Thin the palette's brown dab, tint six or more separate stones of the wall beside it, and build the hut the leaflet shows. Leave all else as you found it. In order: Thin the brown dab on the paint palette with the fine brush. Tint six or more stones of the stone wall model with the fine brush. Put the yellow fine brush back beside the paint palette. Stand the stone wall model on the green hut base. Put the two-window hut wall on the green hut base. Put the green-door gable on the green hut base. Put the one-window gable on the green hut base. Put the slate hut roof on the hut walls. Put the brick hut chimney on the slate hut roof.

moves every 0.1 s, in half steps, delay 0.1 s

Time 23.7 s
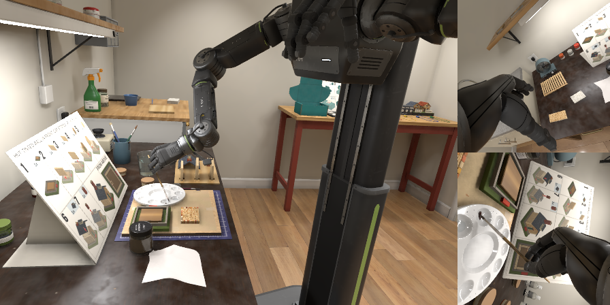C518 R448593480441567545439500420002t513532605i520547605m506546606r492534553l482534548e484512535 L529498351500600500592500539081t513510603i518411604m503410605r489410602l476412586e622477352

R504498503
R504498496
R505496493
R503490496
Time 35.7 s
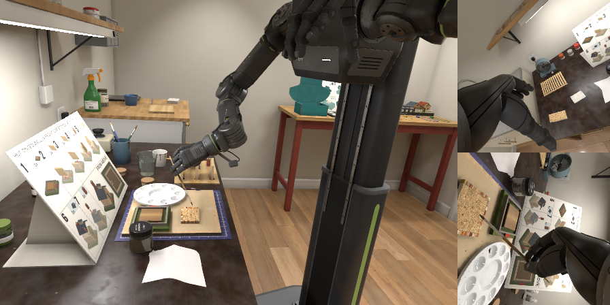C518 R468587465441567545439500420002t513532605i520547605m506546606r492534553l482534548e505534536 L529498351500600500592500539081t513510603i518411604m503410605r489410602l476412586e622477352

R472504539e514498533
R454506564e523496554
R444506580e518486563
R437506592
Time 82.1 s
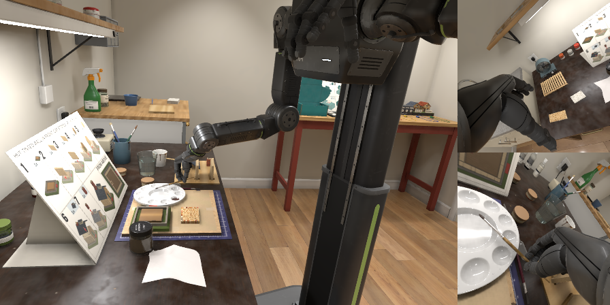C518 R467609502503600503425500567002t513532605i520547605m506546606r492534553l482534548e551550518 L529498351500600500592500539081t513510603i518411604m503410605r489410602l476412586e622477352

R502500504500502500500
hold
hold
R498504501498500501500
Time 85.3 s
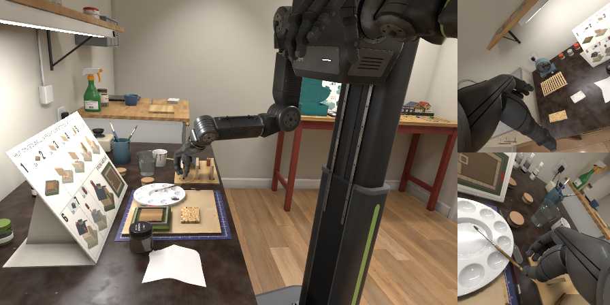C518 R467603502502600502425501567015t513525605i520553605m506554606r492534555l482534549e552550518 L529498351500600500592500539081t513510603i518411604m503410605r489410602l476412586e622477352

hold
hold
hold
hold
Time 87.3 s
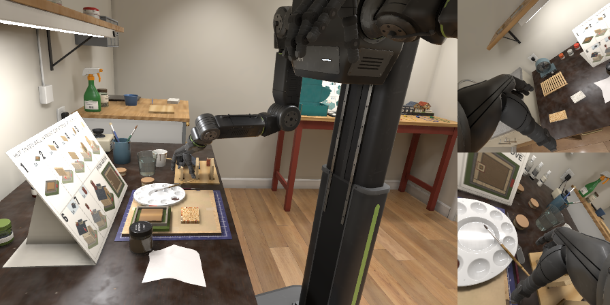C518 R467602497504600502414502552061t513489603i513589604m505537562r492534555l482534549e552550521 L529498351500600500592500539081t513510603i518411604m503410605r489410602l476412586e622477352

R511502443496418488500e473492570
R512502440494416487500e456488581
R512502440491414487500e447486578
R512502440491414487500e444484566
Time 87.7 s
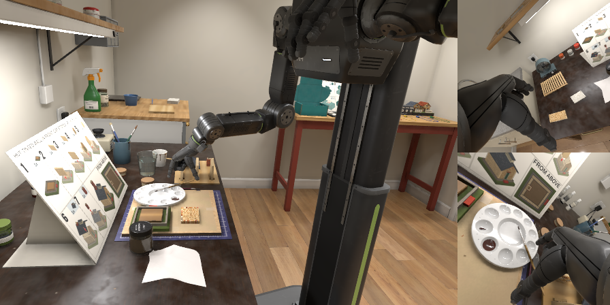C518 R469602488509600504401509510061t513489603i513589604m505537562r492534555l482534549e547549532 L529498351500600500592500539081t513510603i518411604m503410605r489410602l476412586e622477352

R512502440488412486500
R512500440488414486500
R512502440487414487500
R512502440484414486500
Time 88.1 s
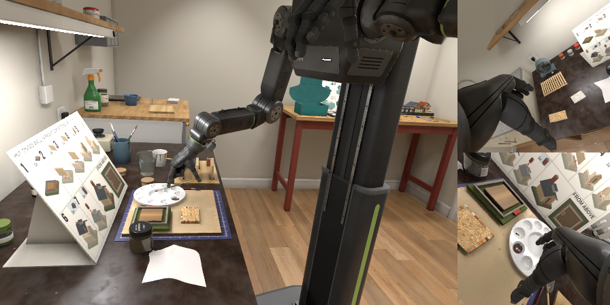C518 R471603478515599505408516463061t513489603i513589604m505537562r492534555l482534549e537546540 L529498351500600500592500539081t513510603i518411604m503410605r489410602l476412586e622477352

R512500440482414487500
R511500441481414485500
R511500441479416486500
R510500439479416486500
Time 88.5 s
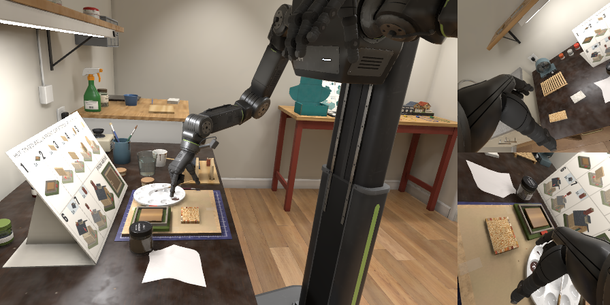C518 R473603468520598505437517425061t513489603i513589604m505537562r492534555l482534549e524543541 L529498352500600500592500539081t513510603i518411604m503410605r489410602l476412586e622477352

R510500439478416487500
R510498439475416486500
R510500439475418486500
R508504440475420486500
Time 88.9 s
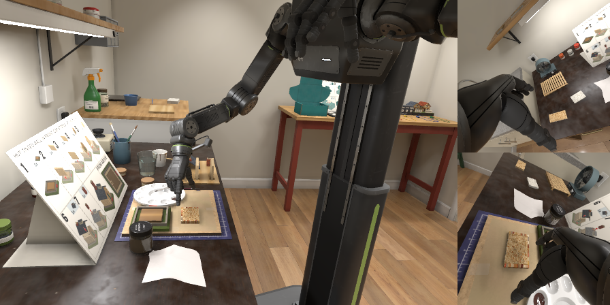C518 R475604458526596504478510403061t513489603i513589604m505537562r492534555l482534549e513540534 L529498351500600500592500539081t513510603i518411604m503410605r489410602l476412586e622477352

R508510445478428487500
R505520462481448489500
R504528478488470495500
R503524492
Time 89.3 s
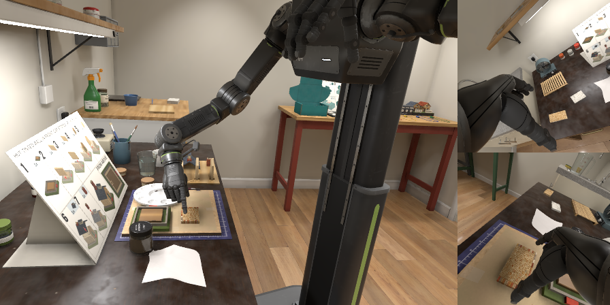C518 R476607451531595504510501401061t513489603i513589604m505537562r492534555l482534549e506538521 L529498351500600500592500539081t513510603i518411604m503410605r489410602l476412586e622477352

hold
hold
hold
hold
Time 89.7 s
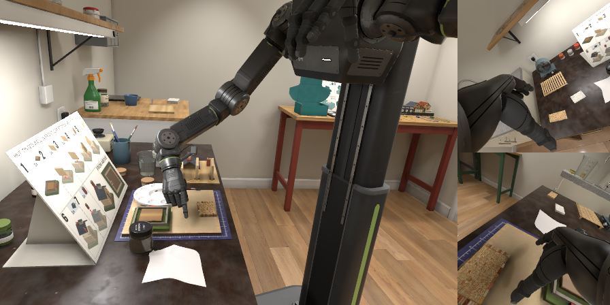C518 R476609451531595503512500401061t513489603i513589604m505537562r492534555l482534549e506537519 L529498352500600500592500539081t513510603i518411604m503410605r489410602l476412586e622477352

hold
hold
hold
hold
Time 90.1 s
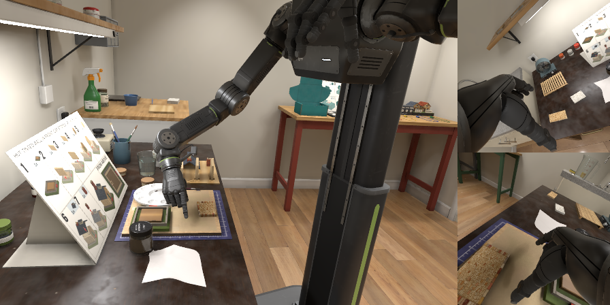C518 R476609451531595503512500401061t513489603i513589604m505537562r492534555l482534549e506537519 L529498351500600500592500539081t513510603i518411604m503410605r489410602l476412586e622477352

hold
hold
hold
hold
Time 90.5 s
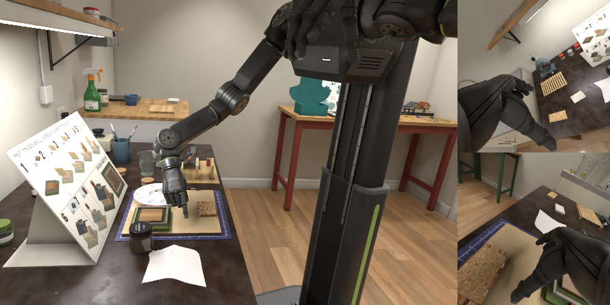C518 R476609451531595503512500401061t513489603i513589604m505537562r492534555l482534549e506537519 L529498351500600500592500539081t513510603i518411604m503410605r489410602l476412586e622477352

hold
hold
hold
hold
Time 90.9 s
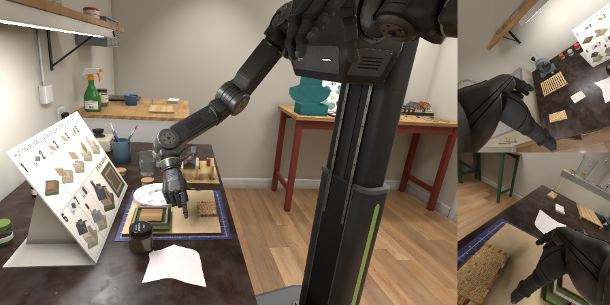C518 R476609451531595503512500401061t513489603i513589604m505537562r492534555l482534549e506537519 L529498351500600500592500539081t513510603i518411604m503410605r489410602l476412586e622477352

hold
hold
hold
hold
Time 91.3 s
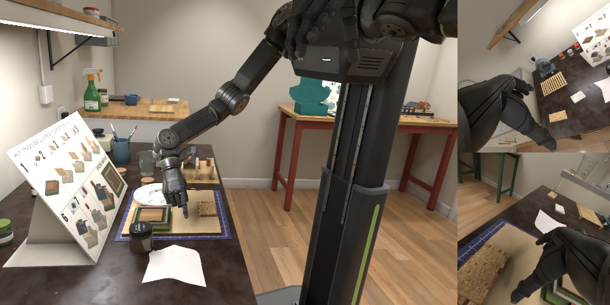C518 R476609451531595503512500401061t513489603i513589604m505537562r492534555l482534549e506537519 L529498351500600500592500539081t513510603i518411604m503410605r489410602l476412586e622477352

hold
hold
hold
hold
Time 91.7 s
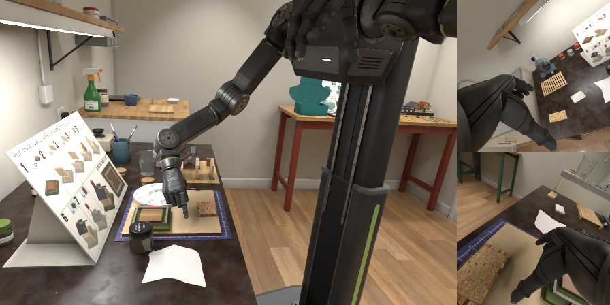C518 R476609451531595503512500401061t513489603i513589604m505537562r492534555l482534549e506537519 L529498351500600500592500539081t513510603i518411604m503410605r489410602l476412586e622477352

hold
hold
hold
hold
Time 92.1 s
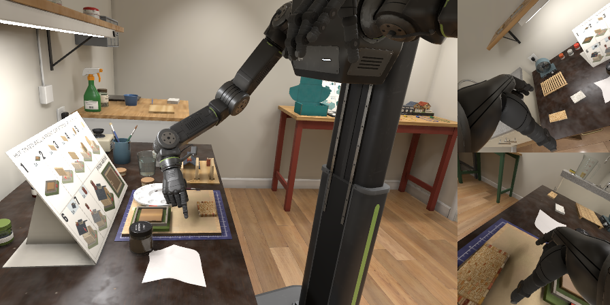C518 R476609451531595503512500401061t513489603i513589604m505537562r492534555l482534549e506537519 L529498351500600500592500539081t513510603i518411604m503410605r489410602l476412586e622477352

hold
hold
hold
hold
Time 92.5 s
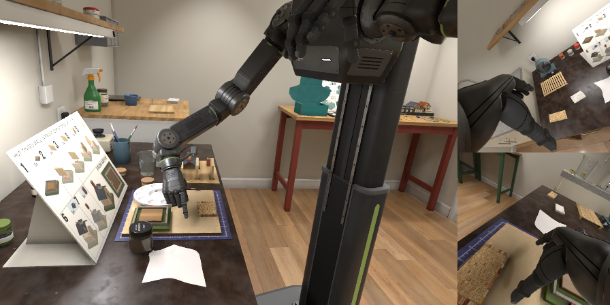C518 R476609451531595503512500401061t513489603i513589604m505537562r492534555l482534549e506537519 L529498351500600500592500539081t513510603i518411604m503410605r489410602l476412586e622477352

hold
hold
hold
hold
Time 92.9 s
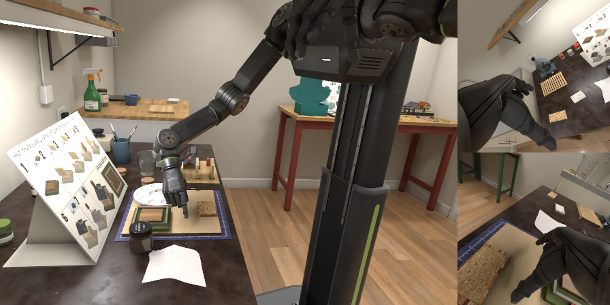C518 R476609451531595503512500401061t513489603i513589604m505537562r492534555l482534549e506537519 L529498351500600500592500539081t513510603i518411604m503410605r489410602l476412586e622477352

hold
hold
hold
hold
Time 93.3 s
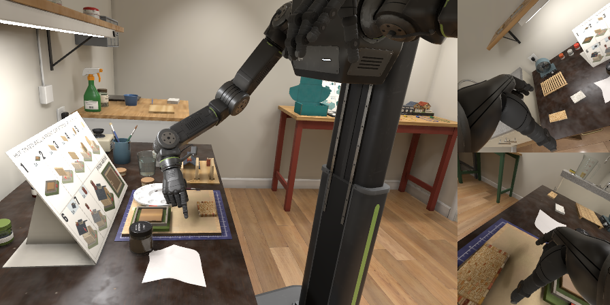C518 R476609451531595503512500401061t513489603i513589604m505537562r492534555l482534549e506537519 L529498351500600500592500539081t513510603i518411604m503410605r489410602l476412586e622477352

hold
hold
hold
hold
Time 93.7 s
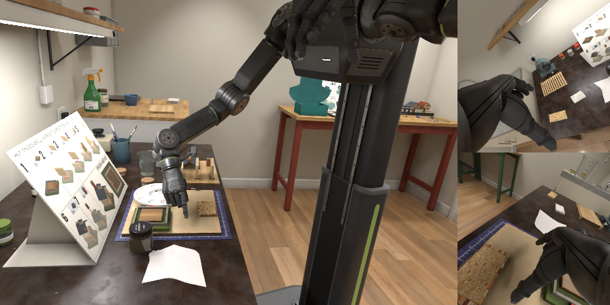C518 R476609451531595503512500401061t513489603i513589604m505537562r492534555l482534549e506537519 L529498351500600500592500539081t513510603i518411604m503410605r489410602l476412586e622477352

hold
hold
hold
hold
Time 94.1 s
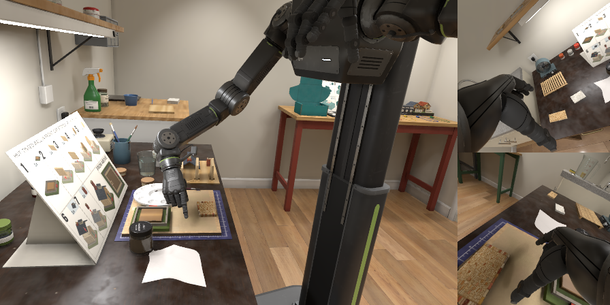C518 R476609451531595503512500401061t513489603i513589604m505537562r492534555l482534549e506537519 L529498351500600500592500539081t513510603i518411604m503410605r489410602l476412586e622477352

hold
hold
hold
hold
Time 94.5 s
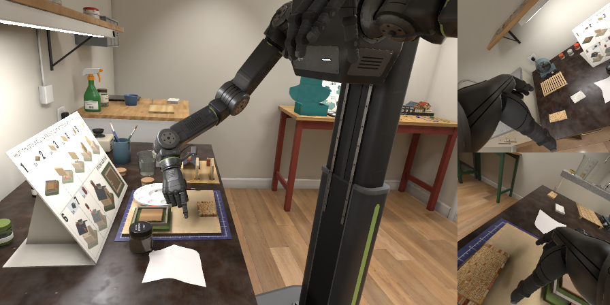C518 R476609451531595503512500401061t513489603i513589604m505537562r492534555l482534549e506537519 L529498351500600500592500539081t513510603i518411604m503410605r489410602l476412586e622477352

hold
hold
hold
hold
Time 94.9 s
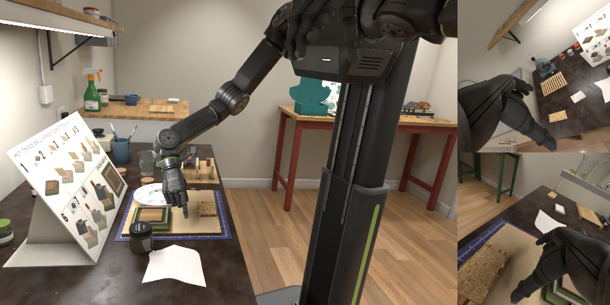C518 R476609451531595503512500401061t513489603i513589604m505537562r492534555l482534549e506537519 L529498351500600500592500539081t513510603i518411604m503410605r489410602l476412586e622477352

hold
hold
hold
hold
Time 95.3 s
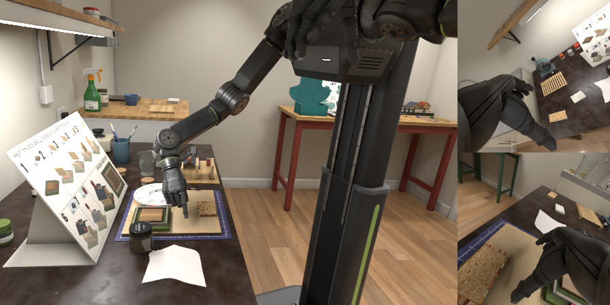C518 R476609451531595503512500401061t513489603i513589604m505537562r492534555l482534549e506537519 L529498351500600500592500539081t513510603i518411604m503410605r489410602l476412586e622477352

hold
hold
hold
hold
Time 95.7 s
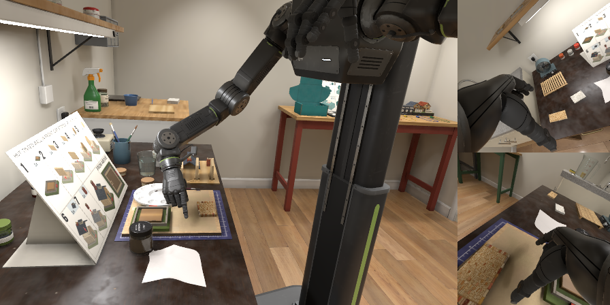C518 R476609451531595503512500401061t513489603i513589604m505537562r492534555l482534549e506537519 L529498351500600500592500539081t513510603i518411604m503410605r489410602l476412586e622477352

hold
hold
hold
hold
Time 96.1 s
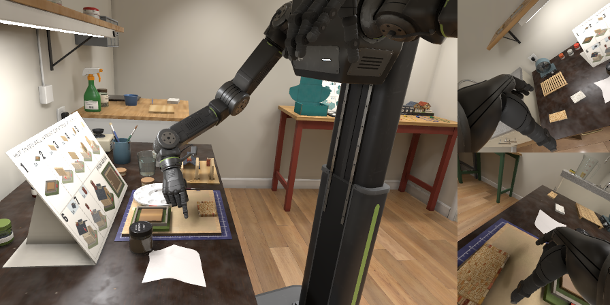C518 R476609451531595503512500401061t513489603i513589604m505537562r492534555l482534549e506537519 L529498351500600500592500539081t513510603i518411604m503410605r489410602l476412586e622477352

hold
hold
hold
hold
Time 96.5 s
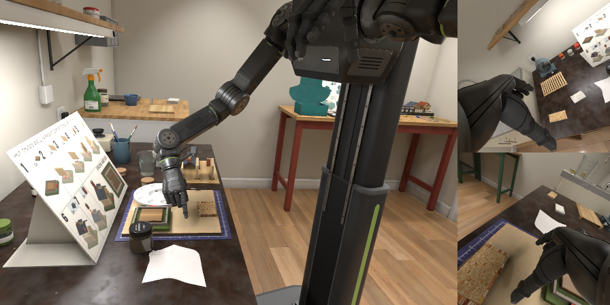C518 R476609451531595503512500401061t513489603i513589604m505537562r492534555l482534549e506537519 L529498351500600500592500539081t513510603i518411604m503410605r489410602l476412586e622477352

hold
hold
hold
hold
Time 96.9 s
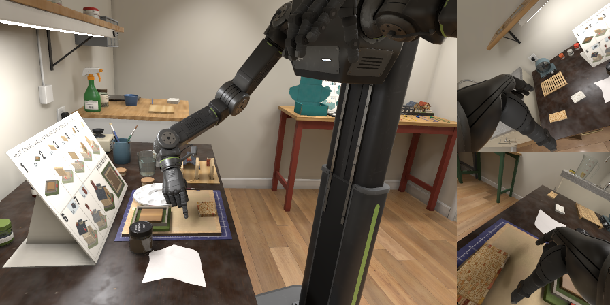C518 R476609451531595503512500401061t513489603i513589604m505537562r492534555l482534549e506537519 L529498351500600500592500539081t513510603i518411604m503410605r489410602l476412586e622477352

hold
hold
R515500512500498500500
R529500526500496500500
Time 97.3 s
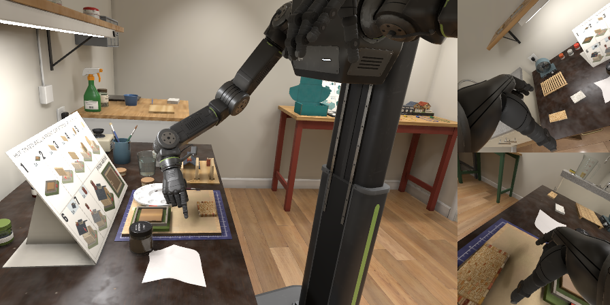C518 R476609451531595503512500401061t513489603i513589604m505537562r492534555l482534549e506537519 L529498351500600500592500539081t513510603i518411604m503410605r489410602l476412586e622477352

R548500543500494500500
R559498555500494500500
R558498553500494500500
R548498543
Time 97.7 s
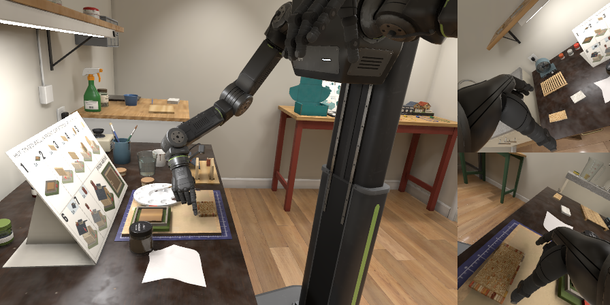C518 R485609458530595505515500401061t513489603i513589604m505537562r492534555l482534549e511540529 L529498352500600500592500539081t513510603i518411604m503410605r489410602l476412586e622477352

R530500528499496498500
R516500514
hold
hold
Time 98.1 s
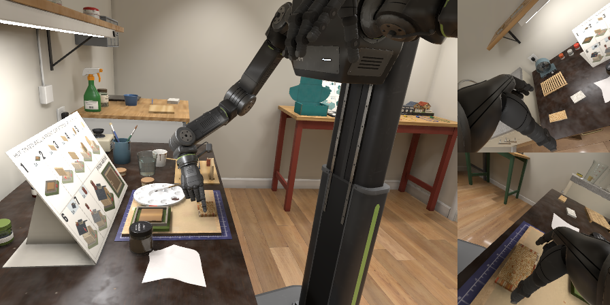C518 R488609461531595505517500401061t513489603i513589604m505537562r492534555l482534549e513540533 L529498351500600500592500539081t513510603i518411604m503410605r489410602l476412586e622477352

hold
hold
hold
hold
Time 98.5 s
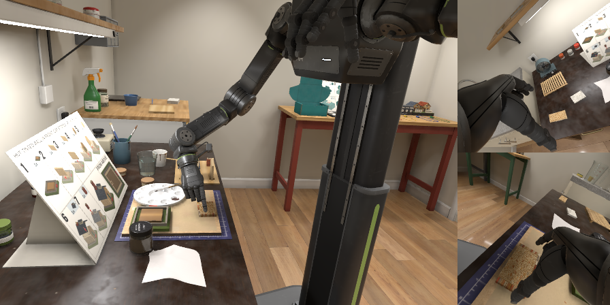C518 R488609461531595505517500401061t513489603i513589604m505537562r492534555l482534549e513540533 L529498351500600500592500539081t513510603i518411604m503410605r489410602l476412586e622477352

hold
hold
hold
R501504502
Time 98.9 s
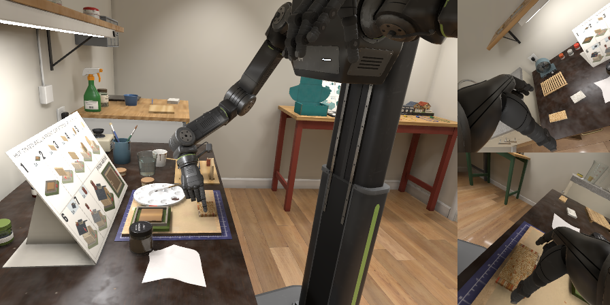C518 R488609461531595505517500401061t513489603i513589604m505537562r492534555l482534549e513540533 L529498351500600500592500539081t513510603i518411604m503410605r489410602l476412586e622477352

R499512503501500502500
R499518503
R502520504
R501518502
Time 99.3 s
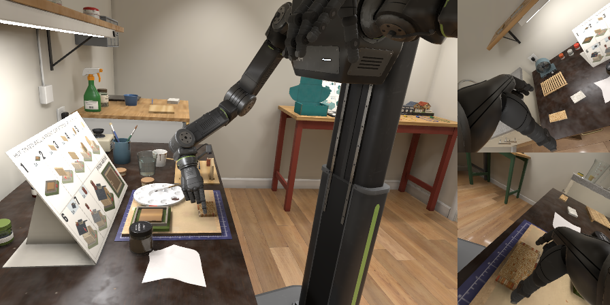C518 R488611461530595505517500401061t513489603i513589604m505537562r492534555l482534549e513540532 L529498351500600500592500539081t513510603i518411604m503410605r489410602l476412586e622477352

R501516502
R501514502
R501512502
hold
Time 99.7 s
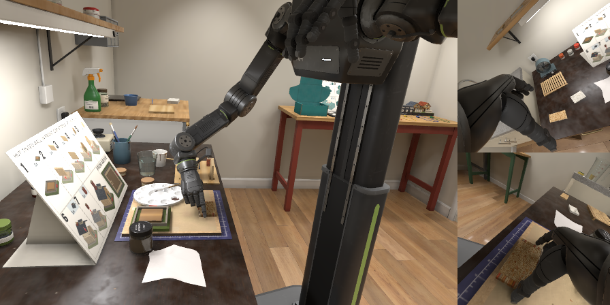C518 R488614461530595505517500401061t513489603i513589604m505537562r492534555l482534549e514541530 L529498351500600500592500539081t513510603i518411604m503410605r489410602l476412586e622477352

R501504502
hold
hold
Rt500505502i500492502l501499501
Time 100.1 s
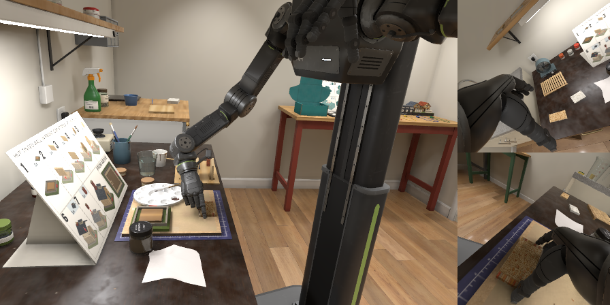C518 R488614461530595505517500401061t513489603i513589604m505537562r492534555l482534549e514541530 L529498351500600500592500539081t513510603i518411604m503410605r489410602l476412586e622477352

Rt500510502i500490502
Rt500511501i500491501
R502502504t500504501i500493502
Rt499508502i500488503m501500498r500500498l500500498
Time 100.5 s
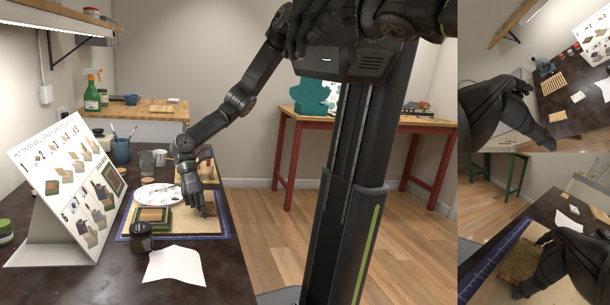C518 R488614461530595505517500401056t513492604i513586604m505537562r492534555l482533550e513541530 L529498351500600500592500539081t513510603i518411604m503410605r489410602l476412586e622477352

Rt499509503m501500497
Rt500512503i500486502r500500497l501500498
Rm500500497l501500498
Rr500500498
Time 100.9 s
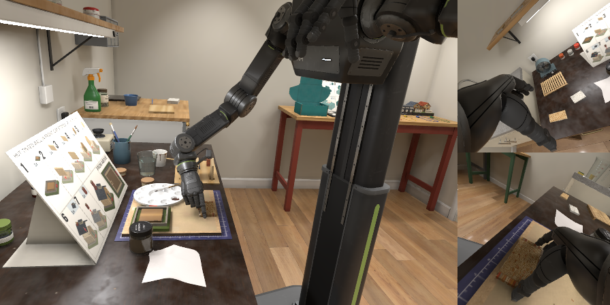C518 R488614461530595505517500401057t513491604i513585605m506537559r492534552l483533548e514541530 L529498351500600500592500539081t513510603i518411604m503410605r489410602l476412586e622477352

hold
Rm500500497r500500498l500500498
hold
hold
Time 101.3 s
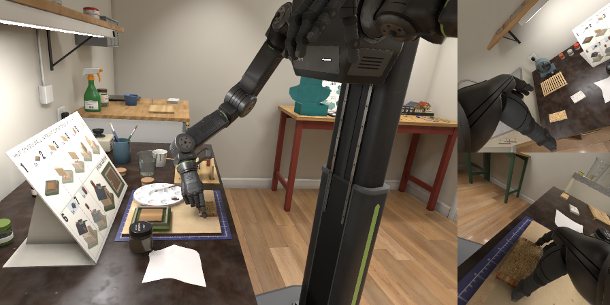C518 R488614461530595505517500401057t513491604i513585605m506537555r492533550l482533545e514541530 L529498351500600500592500539081t513510603i518411604m503410605r489410602l476412586e622477352

Rm500500498r500501498l500501498
R502496504500500504500
R502484504498500510500
R501468502497500521500
